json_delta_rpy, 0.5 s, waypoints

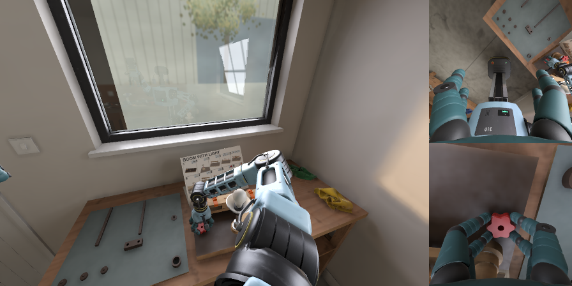R 348 -447 861, 0 0 -100, 66 75 0, 29, tips 19 -22 131, 19 23 131, -19 23 131, -19 -21 131. L 447 -22 1402, 0 0 -100, 0 -100 0, 112, tips 19 66 131, 19 -66 131, -19 -66 131, -19 66 131. Base. Camera 95 -85 1525, 41 -80 -44, -89 -46 0

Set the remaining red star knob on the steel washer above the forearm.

{"right": {"position": {"x": 1.7, "y": -4.5, "z": 86.9}, "rotation": {"roll": 0.2, "pitch": 0.1, "yaw": 0.2}, "grip": 0.10, "thumb": {"thumb_x": 0.1, "thumb_y": 10.3, "thumb_z": -3.1}, "index": {"index_x": 0.0, "index_y": -15.1, "index_z": -5.0}, "middle": {"middle_x": 0.0, "middle_y": -14.9, "middle_z": -5.0}, "ring": {"ring_x": 0.0, "ring_y": 13.2, "ring_z": -5.0}}, "left": {"position": {"x": 0.1, "y": -0.4, "z": 0.0}, "rotation": {"roll": -0.1, "pitch": -0.1, "yaw": 0.0}}, "base": {"forward": -0.3, "left": -0.3, "turn_left": 0.0}}
